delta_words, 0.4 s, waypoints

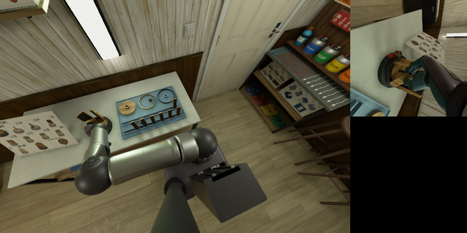R -532 771 280, -18 74 64, -90 13 -41, 7, tips 15 35 125, 24 57 126, 6 57 126, -10 40 60, -21 40 54. Base. Camera 919, 0 90 43, 100 0 0

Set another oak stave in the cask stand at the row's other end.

R up 2 tipnear 1 close 7t501509498i499495498m500496498r500502497l500502497
